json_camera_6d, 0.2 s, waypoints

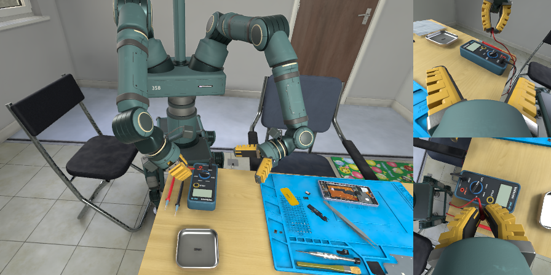R -65 87 645, 49 58 66, 35 56 -75, 8. L 113 84 703, -89 43 -15, -38 -53 75, 87. Camera 1272, 4 -83 -56
{"right": {"position": [-0.065, 0.087, 0.645], "rotation": [0.798, -0.598, -0.069, 0.352, 0.557, -0.752], "gripper": 0.008}, "left": {"position": [0.113, 0.084, 0.703], "rotation": [-0.245, -0.728, -0.640, -0.381, -0.534, 0.754], "gripper": 0.087}}

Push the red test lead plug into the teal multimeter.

{"right": {"position": [-0.060, 0.075, 0.658], "rotation": [0.735, -0.678, 0.017, 0.494, 0.519, -0.697], "gripper": 0.008}, "left": {"position": [0.113, 0.084, 0.703], "rotation": [-0.245, -0.728, -0.640, -0.381, -0.534, 0.754], "gripper": 0.086}}
